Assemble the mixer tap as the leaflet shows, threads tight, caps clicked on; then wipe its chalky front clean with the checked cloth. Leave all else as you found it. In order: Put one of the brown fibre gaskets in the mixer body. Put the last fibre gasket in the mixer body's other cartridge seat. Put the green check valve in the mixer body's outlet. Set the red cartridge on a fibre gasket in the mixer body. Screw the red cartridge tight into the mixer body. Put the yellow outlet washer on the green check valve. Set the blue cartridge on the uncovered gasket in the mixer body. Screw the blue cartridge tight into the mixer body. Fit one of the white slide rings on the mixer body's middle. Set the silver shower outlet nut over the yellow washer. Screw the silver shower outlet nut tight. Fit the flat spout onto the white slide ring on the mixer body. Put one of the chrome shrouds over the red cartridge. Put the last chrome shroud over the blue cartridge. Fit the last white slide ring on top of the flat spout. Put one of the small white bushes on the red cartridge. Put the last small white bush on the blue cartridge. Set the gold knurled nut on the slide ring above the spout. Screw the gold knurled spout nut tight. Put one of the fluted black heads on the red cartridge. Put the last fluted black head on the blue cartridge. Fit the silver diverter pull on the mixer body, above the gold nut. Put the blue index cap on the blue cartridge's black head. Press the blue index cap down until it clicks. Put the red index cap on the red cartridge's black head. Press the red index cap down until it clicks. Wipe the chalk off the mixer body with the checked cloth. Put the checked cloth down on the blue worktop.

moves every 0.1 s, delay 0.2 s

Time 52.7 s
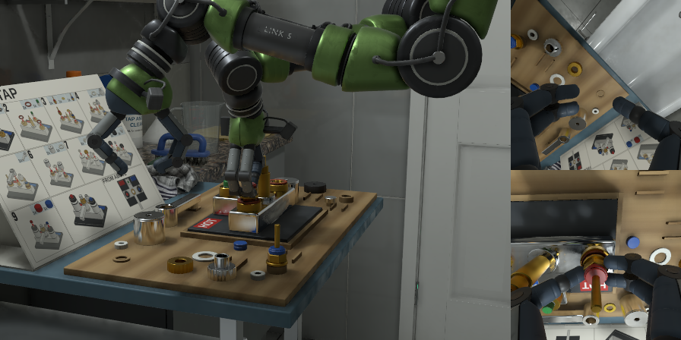C512 R496572546501600499469500405019t500481629i512517630m488517629e569498562 L459553498500600500406500466038t500528629i512473631m488473631e558510482

R503500500500438500500t500496500i500504500m500505500
R502499500500429500500t500496500i500505500m500504500
R502498501501427501500t500496501i500503500m500503501
R501498501501426501500m500502501
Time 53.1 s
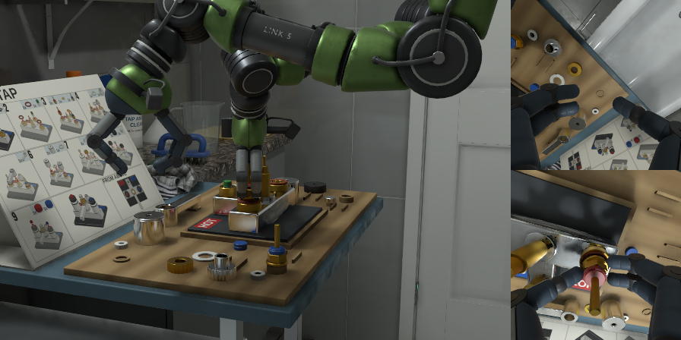C512 R496572546501600499512499401027t500477629i512521630m488521629e574501563 L459553498500600500406500466038t500528629i512473631m488473631e558510482

R501499501500426501500t500499500
R501499501500426501500t500504500i500496500m500497501
R501499502499428502500t500505500i500495500m500496500
R501499502499432502500t500505500m500495500
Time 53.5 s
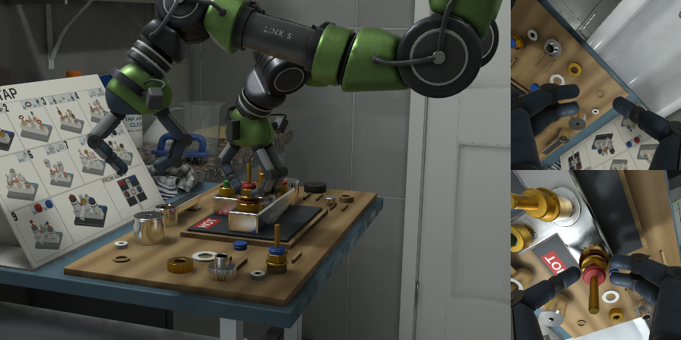C512 R496572546502600500581498441032t500474629i512524630m488523630e587507569 L459553498500600500406500466038t500528629i512473631m488473631e558510482

R500498501499451502500t500499500i500495500m500495500
R500499500499475502500t500503498i500499499m500499499
R501499500499507502500t500507496i500497498m500497498
R501500500499534501500t500508497i500497498m500497498
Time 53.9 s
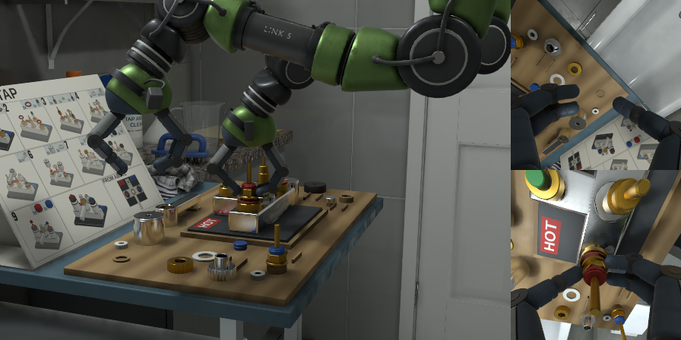C512 R496572546501600501600499505024t500477630i512518630m488518631e595510574 L459553498500600500406500466038t500528629i512473631m488473631e558510482

R502500500500554500500m500497499
R502499500500566500500t500506497i500497499m500497499
R502499500500573500500t500507497i500496499m500497499
R502499500501576501500t500508497m500497499
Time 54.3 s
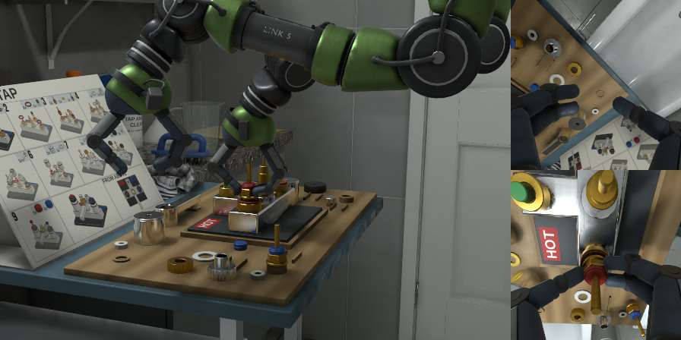C512 R496572546501600500596499472019t500480628i512517629m488516629e594509573 L459553498500600500406500466038t500528629i512473631m488473631e558510482

R502499500501577501500i500496499m500496499
R502499501502577500500t500509496i500495498
R502499501501577500500m500495498
R502499500501576499500t500510495i500494498
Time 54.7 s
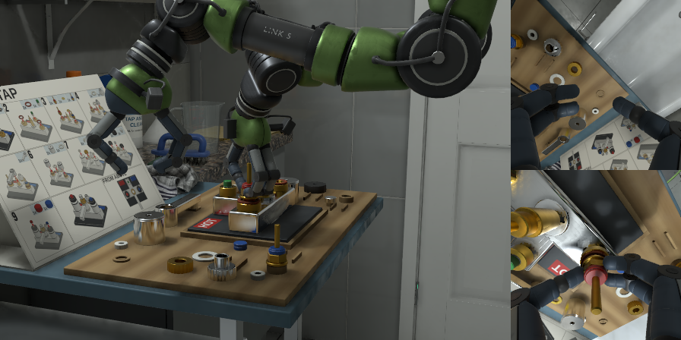C512 R496572546500600498545499411019t500480628i512516629m488516629e584506567 L459553498500600500406500466038t500528629i512473631m488473631e558510482

R502499501502563499500t500505498i500497499m500497499
Rt500499500i500500501m500500501
R502499500501505499500t500498500i500502500m500502500
R502500500500470500500t500497500i500503500m500503500
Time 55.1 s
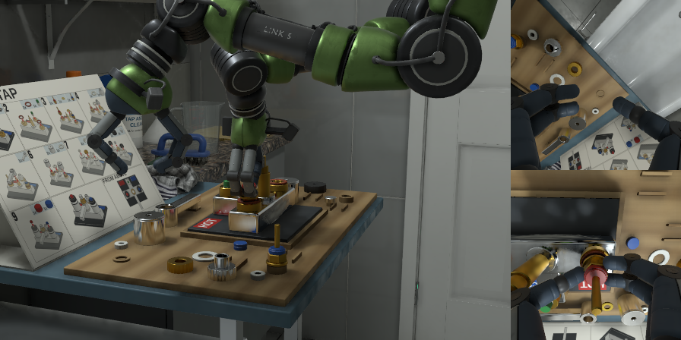C512 R496572546499600499470499405019t500480628i512516629m488516629e571499562 L459553498500600500406500466038t500528629i512473631m488473631e558510482

R502499500500445500500t500497500i500504500m500505500
R503499501501431500500t500497500
R502499502501427500500
R502499502501425501500
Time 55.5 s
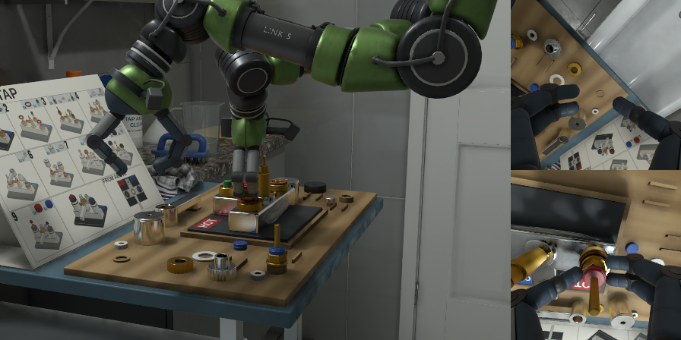C512 R496573545500600499499499400026t500477629i512520630m488519630e573500563 L459553498500600500406500466038t500528629i512473631m488473631e558510482

R501499502500425501500t500501500i500502500m500502500
R501499501500425502500t500501500
R501499502500426502500t500504501i500496501m500496501
R501498501500429502500t500504501i500496501m500496501
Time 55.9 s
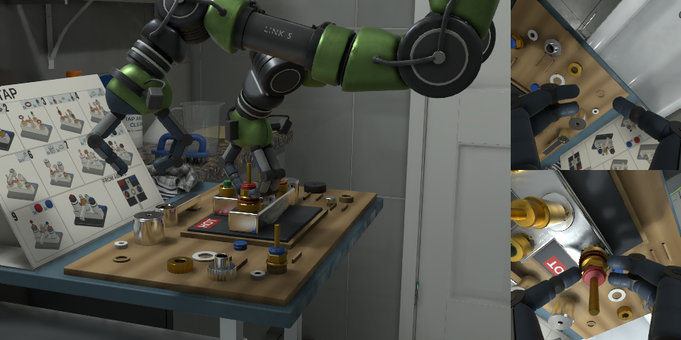C512 R497573546502600500573498432029t500475629i512522630m488521630e586506568 L459553498500600500406500466038t500528629i512473631m488473631e558510482

R500498501499439502500t500504501i500496501m500496501
R499498500499461502500t500502499i500500499m500500499
R500499500499488502500t500506496i500497498m500497498
R501499500499519501500t500509494i500495497m500494497
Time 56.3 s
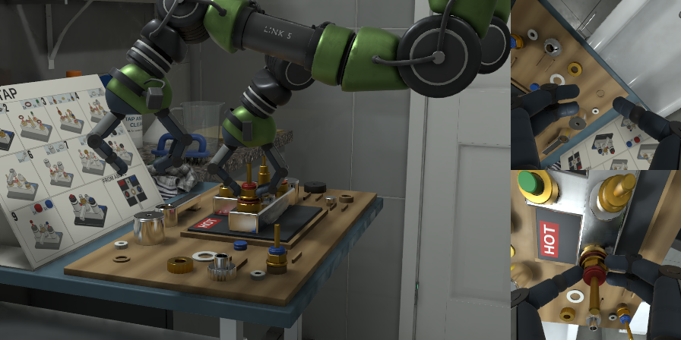C512 R496572546501600501600499500023t500478630i512518631m488518631e595509574 L459553498500600500406500466038t500528629i512473631m488473631e558510482

R502500500500543500500t500507496i500496498m500496498
R502499500500560500500t500507496i500497498m500496498
R502499499500569501500t500508496i500497499m500495498
R501499499500574501500t500510495i500496498m500495497
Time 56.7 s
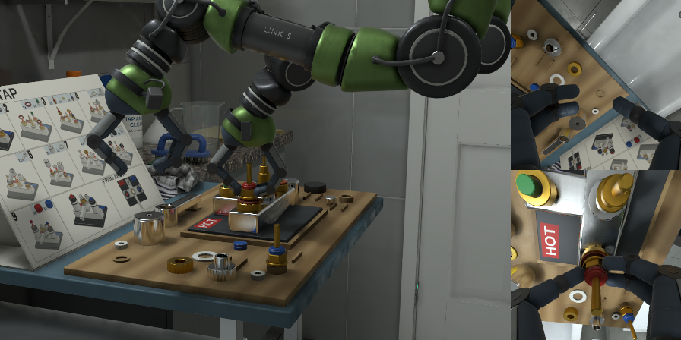C512 R496573546501600500598499482019t500480628i512516629m488517629e595509574 L459553498500600500406500466038t500528629i512473631m488473631e558510482

R501499499501576501500t500511494i500495498m500494497
R501499500501577501500
R501498500502577500500t500512494i500493498m500491497
R501498500502577500500
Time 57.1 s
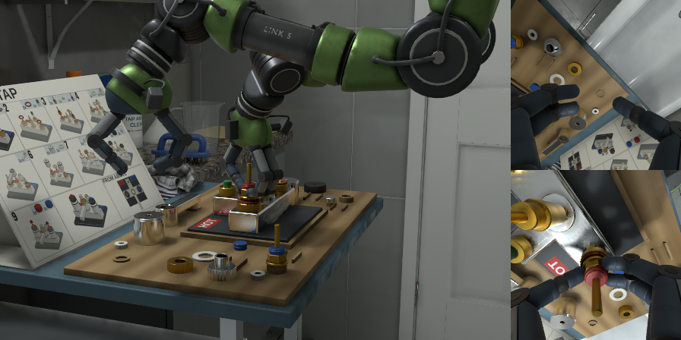C512 R496573546501600498556498417018t500481628i512515628m488516629e586507568 L459553498500600500406500466038t500528629i512473631m488473631e558510482

R501498500502574499500
R501498501502556499500i500493497
R501498501502533499500
hold
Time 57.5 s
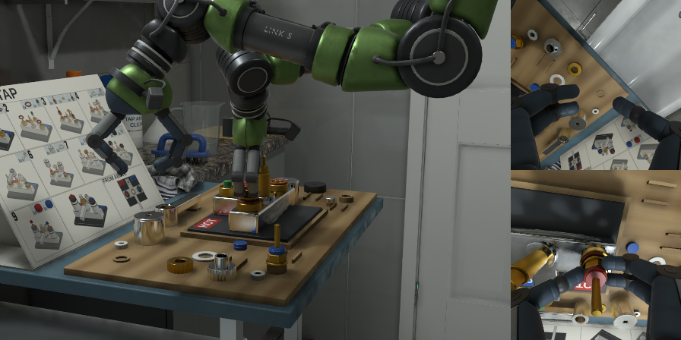C512 R496573546500600498478498403018t500481628i512515629m488516629e572500563 L459553498500600500406500466038t500528629i512473631m488473631e558510482

hold
Rt500509496i500495498m500494497
Rt500508496i500496498
Rt500504498i500498499m500497499
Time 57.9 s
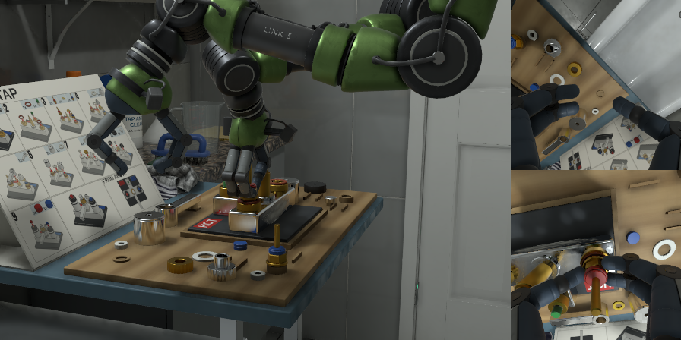C512 R496573546500600500460500409018t500481628i512515629m488516630e568497562 L459553498500600500406500466038t500528629i512473631m488473631e558510482

R501499501500498500500t500501500i500499500m500499500
R501499500500486500500t500499500i500501500m500501500
R501500500500465500500t500498500i500503500m500503500
R501500500500445501500t500497499i500504500m500504500
R501500501500432501500t500497499i500504500m500504500
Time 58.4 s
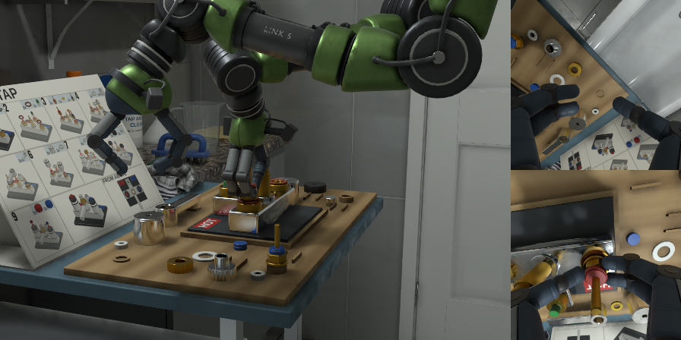C512 R496572546500600500466500406021t500479629i512516630m488517630e568497562 L459553498500600500406500466038t500528629i512473631m488473631e558510482

R502499501501427501500t500498499
R502499502501425501500t500498500
R502499501501425501500t500500501i500503500m500502500
R502499501501425501500i500503500m500502500
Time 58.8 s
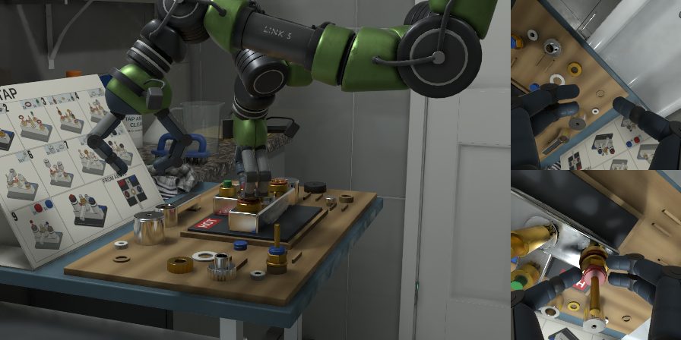C512 R496573546501600499537499407028t500476628i512520630m488521630e579503565 L459553498500600500406500466038t500528629i512473631m488473631e558510482

R501499502500426502500t500504501i500496501m500496500
R501499502500429502500t500504501i500496501
R500499501499437502500t500499501
R500498501499458502500t500501500i500501500m500501500
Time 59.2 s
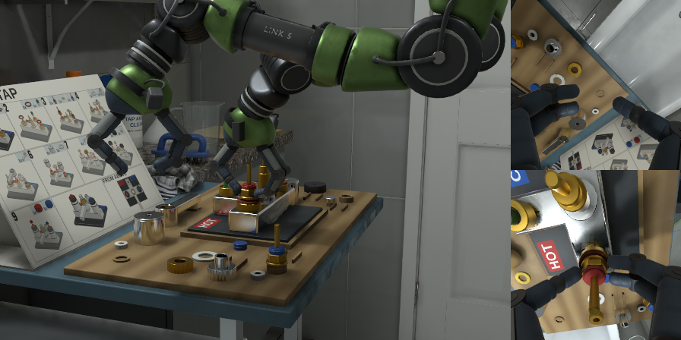C512 R497573546502600500594498465027t500477629i512520630m488521630e591508571 L459553498500600500406500466038t500528629i512473631m488473631e558510482

R500499501499484502500t500504498i500499499m500499500
R501499500499516501500t500505498i500497499
R502500500500541500500t500505498m500497499
R502500500500559500500t500504498i500497499m500497499
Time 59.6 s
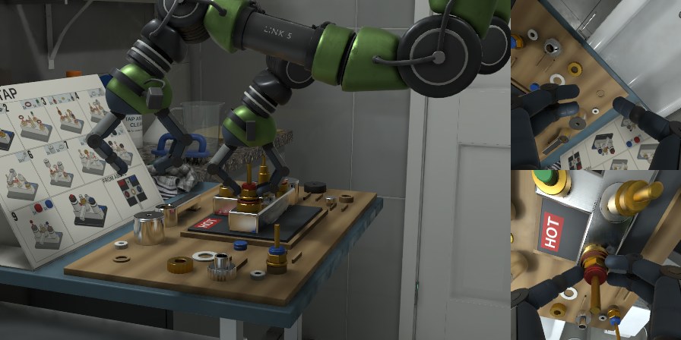C512 R496572546500600500600500507023t500479629i512518630m488519630e596510575 L459553498500600500406500466038t500528629i512473631m488473631e558510482

R501500500500569500500t500505498i500497499m500497499
R501499500500573501500t500506498i500497499m500497499
R501499500501575501500m500497499
R501499500502576501500t500507497i500496498
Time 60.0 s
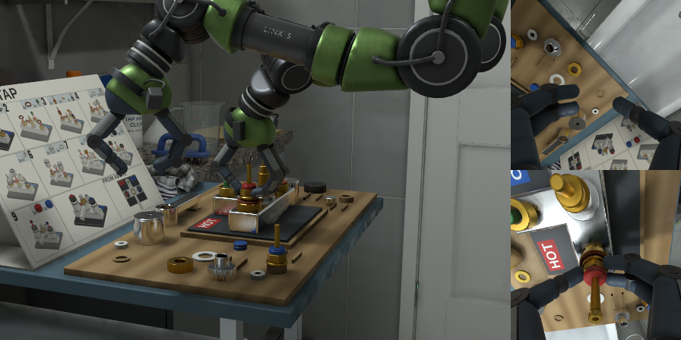C512 R496573546501600499585498448020t500480629i512516630m488517630e592509571 L459553498500600500406500466038t500528629i512473631m488473631e558510482

R501499500502576500500i500495498m500496498
R501499500501576500500t500508496m500495498
R501499500501575499500t500507497
R501499501501556499500t500503499i500498500m500498500
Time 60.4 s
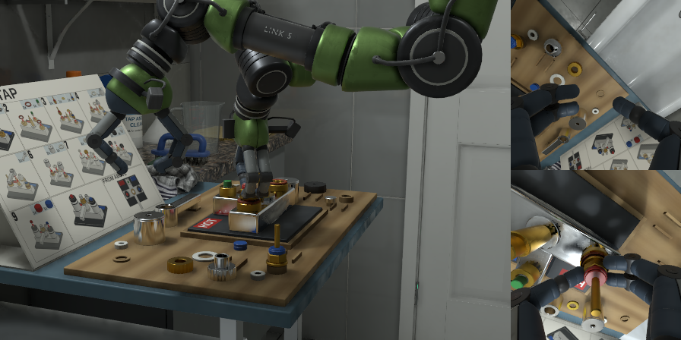C512 R496573546499600499519499402019t500480629i512517630m488517630e580504565 L459553498500600500406500466038t500528629i512473631m488473631e558510482

R501498501501530499500t500499500i500501500m500501500
R501499501501493499500t500498500i500502500m500502500
R501499500500461499500t500497500i500504500m500503500
R502499500500440500500t500496500i500504500m500504500
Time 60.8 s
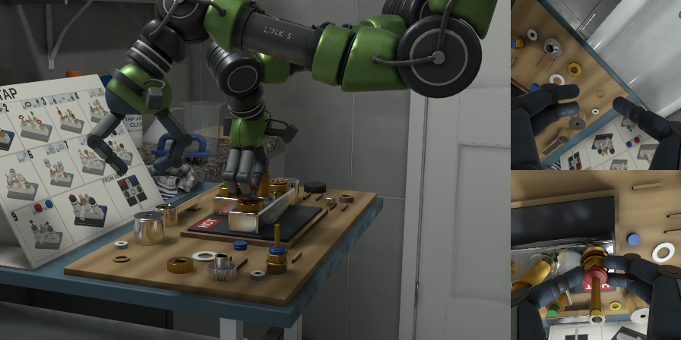C512 R496573546499600500464500407021t500480629i512517630m488518630e569498562 L459553498500600500406500466038t500528629i512473631m488473631e558510482

R503499501500429500500
R502499502501426501500i500502500
R502499501501425501500
R502499501501425501500i500502500m500502500
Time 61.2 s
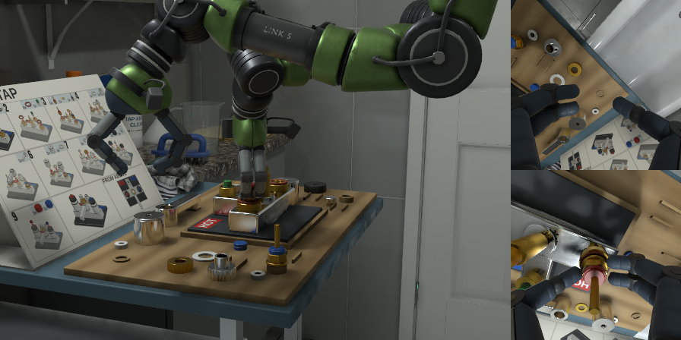C512 R496573546500600499526499403029t500475629i512521630m488522630e577502564 L459553498500600500406500466038t500528629i512473631m488473631e558510482

R502499501500425501500t500502501i500498501m500498501
R501499502500427501500t500504501i500495501m500496501
R500499502499431502500t500502500i500495500
R500499501499445502500t500499500i500496500m500495500
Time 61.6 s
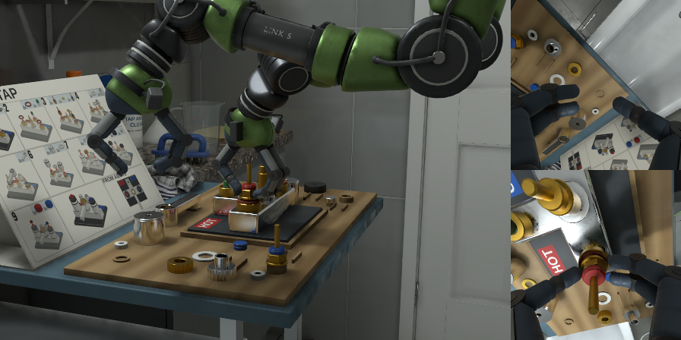C512 R497573546502600500589498454029t500476629i512521631m488522631e589508570 L459553498500600500406500466038t500528629i512473631m488473631e558510482

Rt500503498i500499499m500498499
R500499500499497502500t500509496i500495497m500496497
R500499500499527501500t500514493i500491495m500492495
R501500500500550500500t500512493
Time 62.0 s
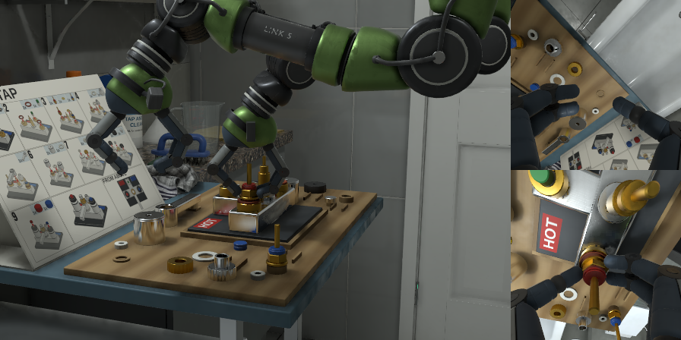C512 R497573546501600501600499508023t500478629i512518631m488518631e595510574 L459553498500600500406500466038t500528629i512473631m488473631e558510482

R501499500500564500500t500512494i500490496m500491496
R501499500500571501500t500510495i500491497m500492497
R501499500501574501500t500512494i500490496m500491496
R501499500501576501500
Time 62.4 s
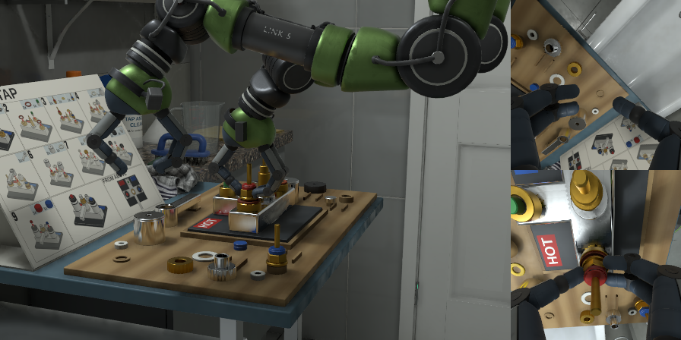C512 R496573546502600499591498459019t500481628i512516630m488517629e593509572 L459553498500600500406500466038t500528629i512473631m488473631e558510482

R501499500501576500500
R501499501501576500500
R501499501501575500500
R502498501502568499500t500508496i500494497m500494497
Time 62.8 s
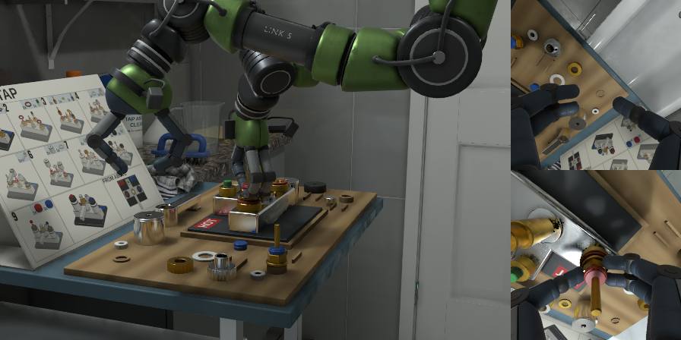C512 R496573546500600498531498405018t500481628i512516630m488516629e581505566 L459553498500600500406500466038t500528629i512473631m488473631e558510482

R502498501502546499500t500502499i500498499m500499499
R502499501501516499500t500499500i500501500m500501500
R502499500500479499500t500497500i500502500m500502500
R502499500500451499500t500496500i500504500m500504500
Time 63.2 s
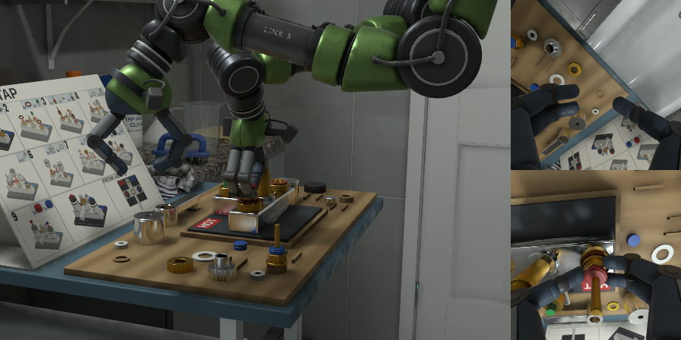C512 R496573546499600500465500406020t500480628i512517630m488517630e569498562 L459553498500600500406500466038t500528629i512473631m488473631e558510482

R502499501500434500500m500504500
R502499501501427500500t500498500i500503500
R502499502501425501500
R501499501501425501500
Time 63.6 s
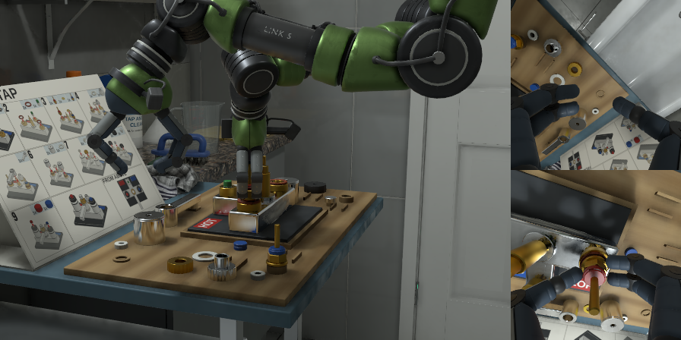C512 R496573546500600499513499401027t500476628i512520630m488521630e575501563 L459553498500600500406500466038t500528629i512473631m488473631e558510482

R501499501500425501500i500503500m500502500
R501499501500426501500t500503501i500495500m500496501
R501499502500429502500i500495500m500496501
R501499501499434502500t500504501
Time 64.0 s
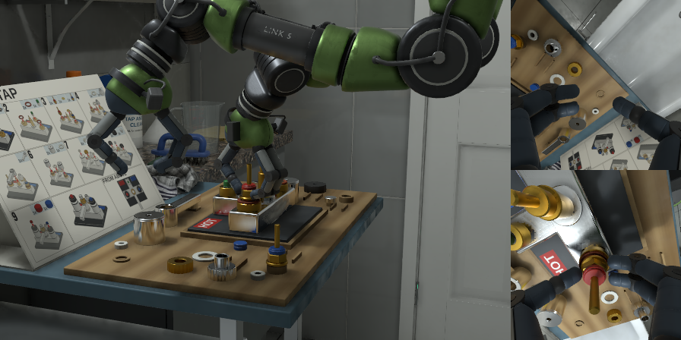C512 R496573546502600500582498443029t500476628i512522630m488522630e588507569 L459553498500600500406500466038t500528629i512473631m488473631e558510482

R500499501499454502500t500501500i500501500m500500499
R500499500499478502500t500505497i500498498m500498498
R501499500499510501500t500507496i500496498m500496498
R502499500499536501500t500507496i500495498m500495498
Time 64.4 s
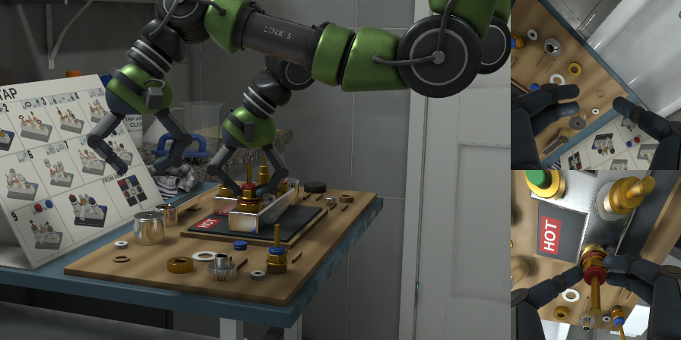C512 R496573546501600501600499506023t500478629i512518630m488519630e595510574 L459553498500600500406500466038t500528629i512473631m488473631e558510482

R502499500499556500500t500508496i500494498m500494498
R502499500500567501500i500494498
R501499500500573501500t500509496
R501499500501576501500t500510496i500494498m500495498
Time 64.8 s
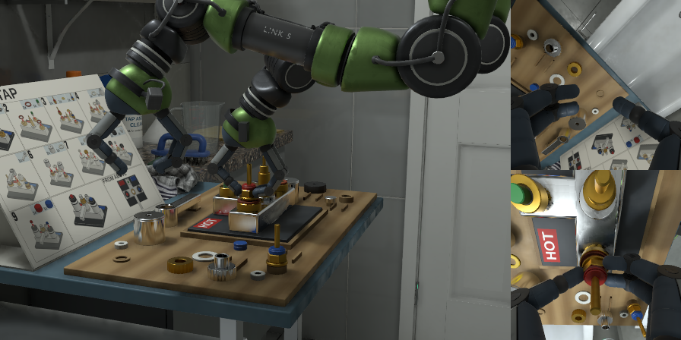C512 R496573546501600499595499470019t500480628i512516629m488516629e594509573 L459553498500600500406500466038t500528629i512473631m488473631e558510482

R501499500501577501500m500494498
R501499501501577500500t500511495i500493497
R501499501501576500500i500492497m500493497
R501499501501576499500
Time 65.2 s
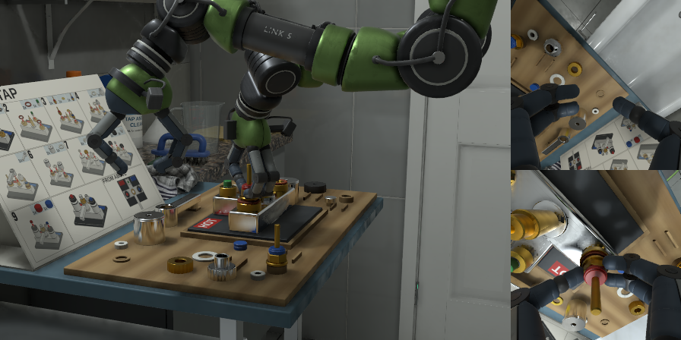C512 R496573546500600498543499410019t500480628i512516630m488516629e584506567 L459553498500600500406500466038t500528629i512473631m488473631e558510482

R502499501502562499500t500512494i500491496m500492496
R502499501502540499500
hold
hold
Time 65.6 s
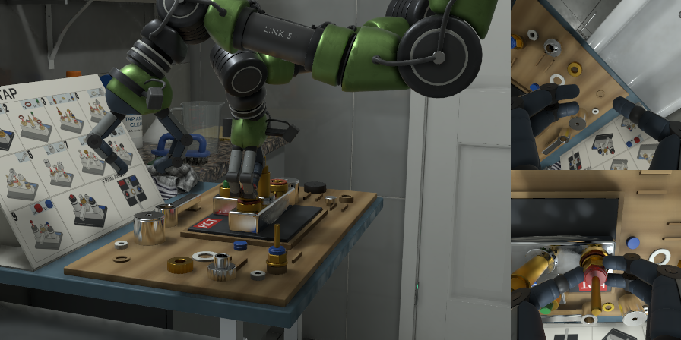C512 R496573546499600499468499405018t500481628i512516630m488516629e570499562 L459553498500600500406500466038t500528629i512473631m488473631e558510482

hold
hold
R502499501500498499500t500508496i500494497m500494497
R502499501500493500500t500502499i500498499m500498499
R502499500500473500500t500499500i500501500m500501500
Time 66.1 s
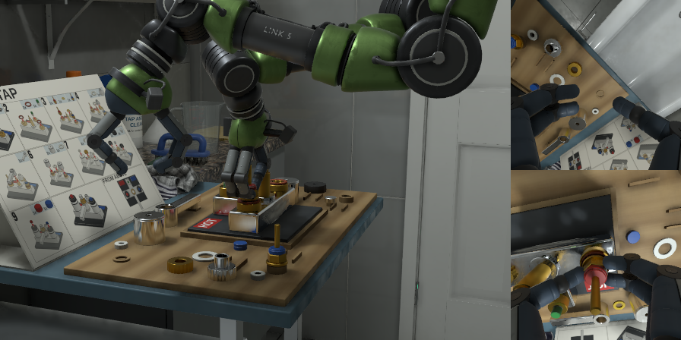C512 R496573546500600500459500409018t500481628i512516630m488516629e567497562 L459553498500600500406500466038t500528629i512473631m488473631e558510482

R502500500500452500500t500498500i500502500m500502500
R502500500501435500500t500497500i500503500m500504500
R502499501501428500500t500496500i500504500m500504500
R502499501501425501500m500503500
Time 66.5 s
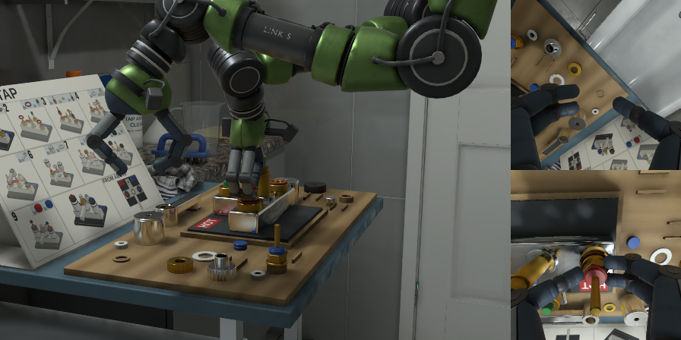C512 R496573546500600499481499402021t500479629i512518630m488517629e571499562 L459553498500600500406500466038t500528629i512473631m488473631e558510482

R501498501501425501500i500502500m500502500
R501499501500425502500
R501498502500425502500t500503501i500496501m500497501
R501499502499428502500t500504501
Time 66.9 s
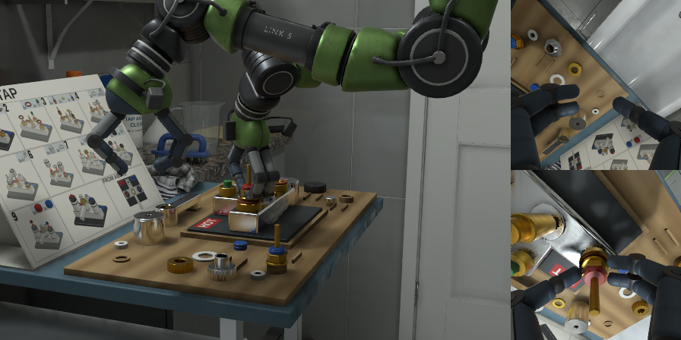C512 R496573546502600500557499418029t500475629i512521630m488520630e584506567 L459553498500600500406500466038t500528629i512473631m488473631e558510482

R500498501499432502500t500504501i500496501m500496501
R499498501499449502500t500501500i500500499m500501500
R499498500499472502500t500504497i500498498m500498498
R500499500500504502500t500509494i500494496m500494496
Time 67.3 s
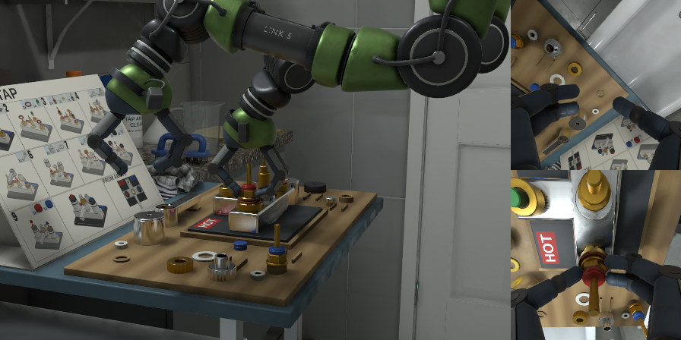C512 R497573546502600500599498485024t500477630i512518631m488518631e594509573 L459553498500600500406500466038t500528629i512473631m488473631e558510482

R501499500500532501500t500513492i500491496m500491496
R502499499500553500500
R502499499500566501500t500512494i500493497m500491497
R501499499500572501500
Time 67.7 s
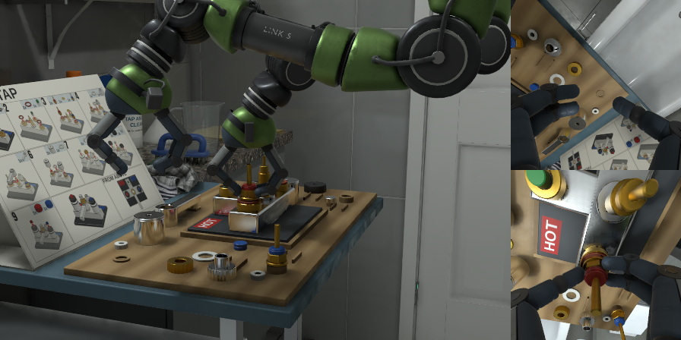C512 R496573546501600500600499497019t500480627i512515628m488516629e595510574 L459553498500600500406500466038t500528629i512473631m488473631e558510482

R501499499501575502500
R500499499502576501500
R500499500502577501500
R500499500502577500500
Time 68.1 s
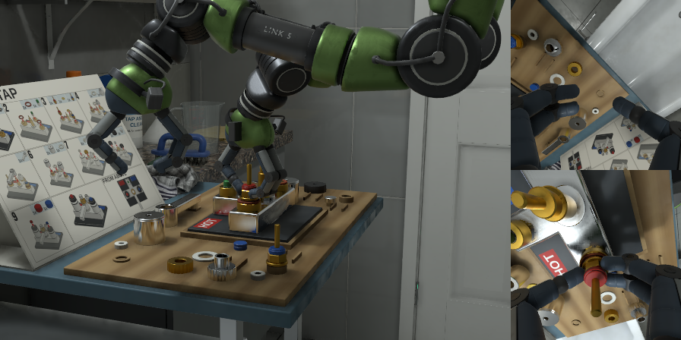C512 R497573546501600498572498431018t500480627i512514629m488516629e587507569 L459553498500600500406500466038t500528629i512473631m488473631e558510482

R500499500502577500500
R500498501502565500500t500507497i500496498m500495498
Rt500501500i500499500m500499500
R501499501502508499500t500499500i500501500m500501500
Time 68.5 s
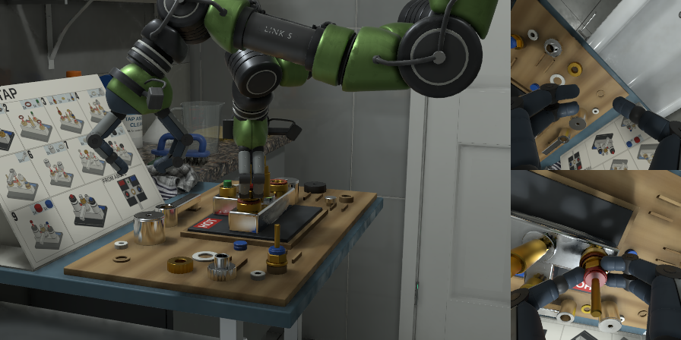C512 R496573546500600498496498400018t500480627i512514629m488516629e574501563 L459553498500600500406500466038t500528629i512473631m488473631e558510482

R501499501501474500500t500497500i500503500m500503500
R501499501500448500500t500497500i500504500m500504500
R501499501500433500500
R501499501501427500500t500499499
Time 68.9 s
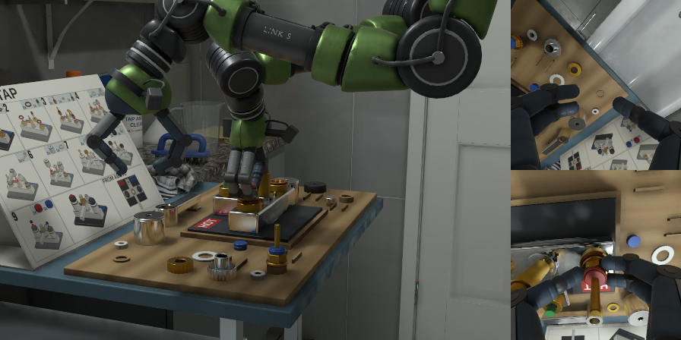C512 R496573546500600500473500404021t500478628i512515629m488517629e570498562 L459553498500600500406500466038t500528629i512473631m488473631e558510482

R502499502501425501500
R502499502501425501500t500500501i500504500m500503500
R502499502500425501500i500505501m500503501
R501499502500426502500t500503502i500497502m500496501
